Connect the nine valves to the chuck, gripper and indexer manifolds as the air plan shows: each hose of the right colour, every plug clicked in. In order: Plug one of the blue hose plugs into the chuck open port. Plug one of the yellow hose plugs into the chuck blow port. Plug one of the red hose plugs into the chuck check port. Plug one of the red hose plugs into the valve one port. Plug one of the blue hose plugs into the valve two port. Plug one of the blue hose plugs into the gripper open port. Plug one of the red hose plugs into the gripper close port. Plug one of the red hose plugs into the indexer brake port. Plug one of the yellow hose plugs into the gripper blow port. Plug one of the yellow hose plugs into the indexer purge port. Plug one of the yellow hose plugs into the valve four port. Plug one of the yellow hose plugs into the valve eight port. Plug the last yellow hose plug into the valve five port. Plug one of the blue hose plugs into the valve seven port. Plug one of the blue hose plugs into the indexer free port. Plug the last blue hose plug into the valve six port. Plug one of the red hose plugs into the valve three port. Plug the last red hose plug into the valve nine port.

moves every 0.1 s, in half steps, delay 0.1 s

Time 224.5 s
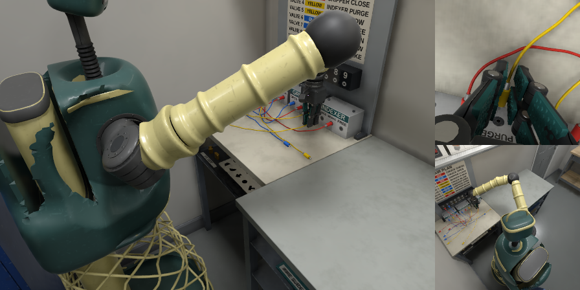C534 R580665528500600500452500587012e558553423

hold
hold
R505502509
R512504519499498498500
R516504518e505514515
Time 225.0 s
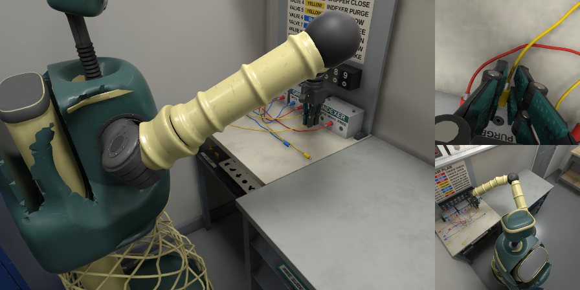C534 R580665529500600500452500588012e558554424

R516502512
R514498506
R513498506
R511500509
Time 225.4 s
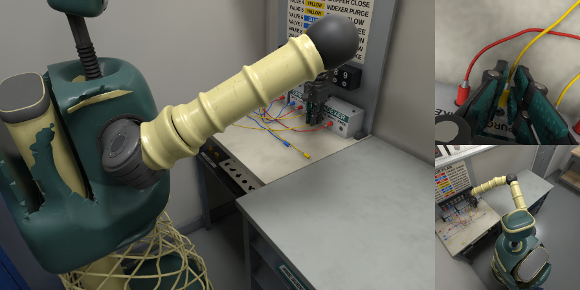C534 R584666532500600500451500587012e559556427

R513500508
R516500510
R518500509
R516500510
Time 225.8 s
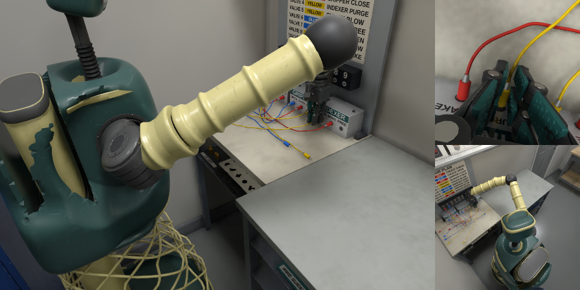C534 R585666533500600499451501587012e559557428

hold
hold
R503500501
R497500499
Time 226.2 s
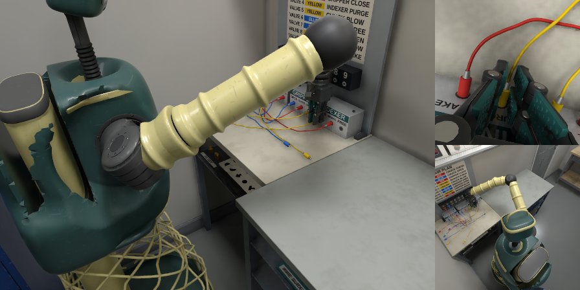C534 R586666533500600499451501587012e559557429

R496500499
hold
hold
R498500501500500500512
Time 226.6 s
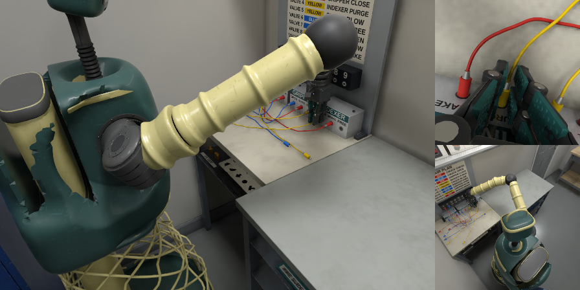C534 R586666533501600500451501587012e559556428

hold
hold
hold
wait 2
R500486500
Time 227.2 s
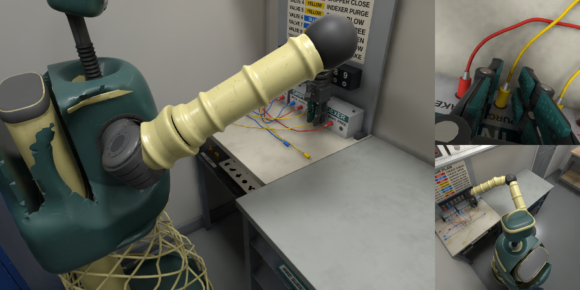C534 R586666533501600500451501587024e559556428

R498470501500498500500e498490492
R487454504500492500500e493482490
R470446510500486500500e489476493
R443442518500472500500e484472497
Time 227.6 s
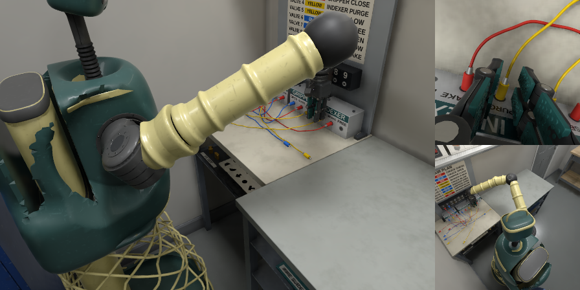C534 R585661534501600500449500586024e558554427

R416442525500458500500e484470501
R398448529498448501500e483474507
R393452532498442501503e485478513
R390464536498434501500e490486520
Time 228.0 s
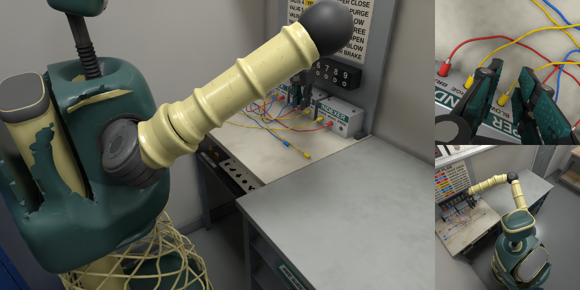C534 R569648538501600500427501568024e554548427

R388468536498430501509e491490524
R385474535501428502500e493494530
R385480535501426502507e493500536
R383486535499426503500e493504544
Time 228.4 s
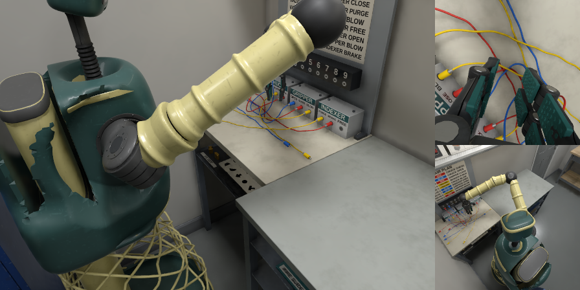C534 R545641546501600500403501523033e552545432

R384494537499426503506e494510552
R383502540499426503500e494512561
R384510539500428500507e492516568
R387518541500434500500e490520573
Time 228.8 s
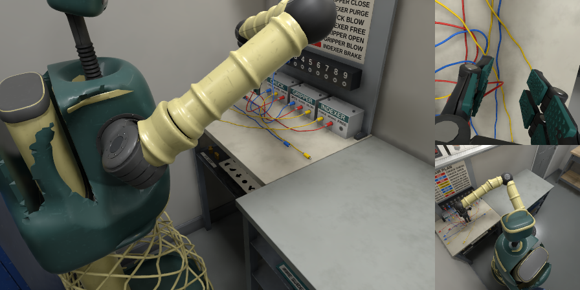C534 R516640555501600500408501462050e549546447

R389528540499438503503e487526578
R391538541499444503500e485530583
R398546543501452502500e479532586
R412552541501466502500e478532581
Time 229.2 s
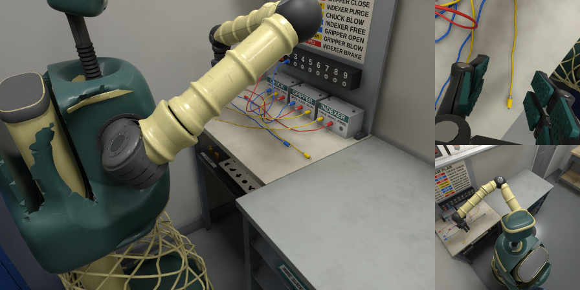C534 R495645562501600499430500428058e547551461

R429554535501480502500e479530572
R452544526502490499500e483522552
R470530518502498499500
R486514509
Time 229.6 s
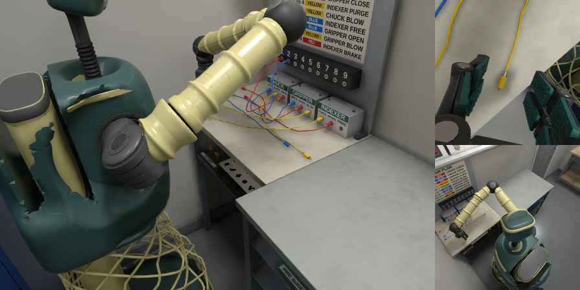C534 R479657570501600499445500416058e541557478

hold
R500500500
hold
R500502500500500500466
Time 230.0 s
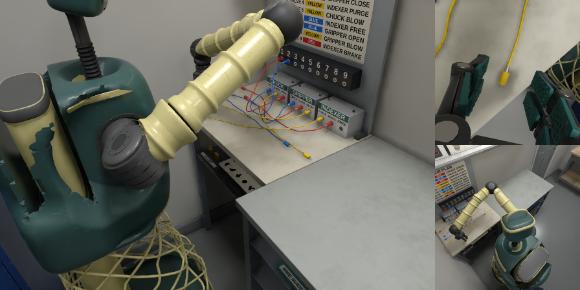C534 R478658571501600500444500417058e541557478

R500514500
R500528500500502500500
R500540500501504502500
R499548503501504502500e506526513
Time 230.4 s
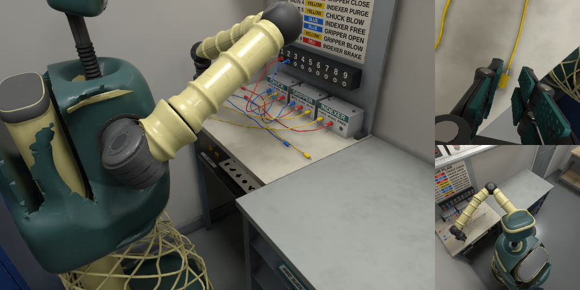C534 R478662571500600500444500417024e541558479

R498546501e505528515
R500540500500502500500e504522511
R500528500
R498520501
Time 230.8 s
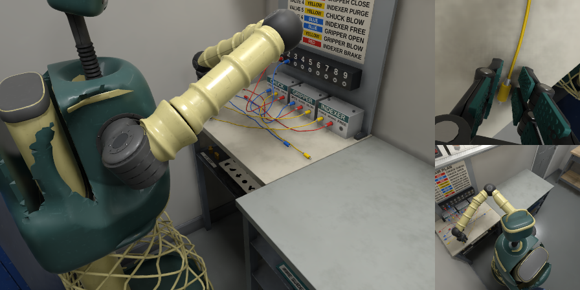C534 R478672571500600500442500419024e541564482

R500512500
R500506500
R500504500500500500490
R500504500500500500490
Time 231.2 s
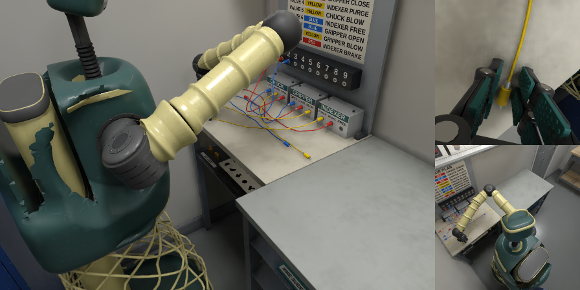C534 R477673571500600500442500419024e541564483

R500504500500500500490
R500504500500500500487
hold
hold
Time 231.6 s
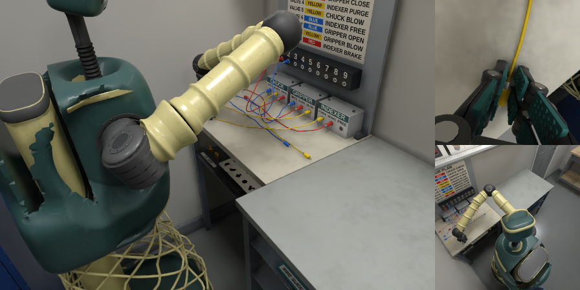C534 R477673571500600500442500419012e541564483

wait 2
R500490500
R499474498
R501454497e501480483
R505438496e503476476
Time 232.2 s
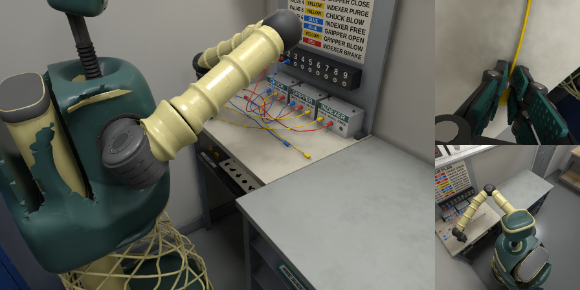C534 R477670571500600500442500419012e541562481

R519422494e505468465
R535412493e510464453
R554412491e516470445
R571422492500506500500e519474441
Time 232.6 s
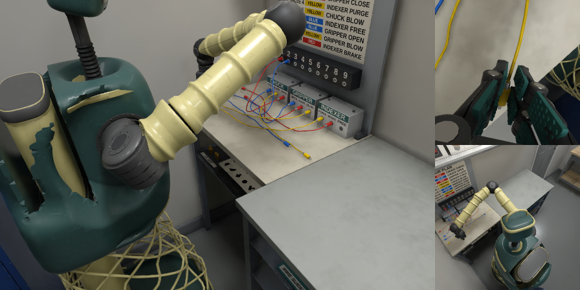C534 R483652570500600500442500418012e543555471

R584432494500526500500e514472445
R591442494498548501500e506468448
R589452495497566499500e502468453
R587458495499574498500e496468461
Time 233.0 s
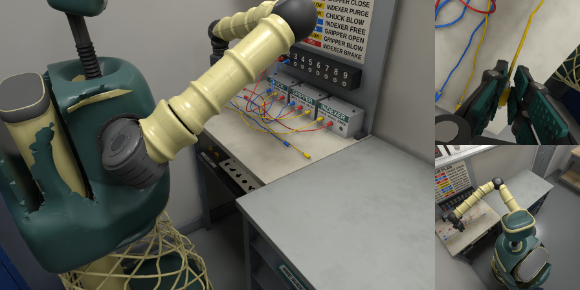C534 R499640568499600500428499431012e546550462

R585468498499576498500e494468468
R584472498500578500500e491470473
R579478498500578500500e489472478
R579480498499578498500e488474483
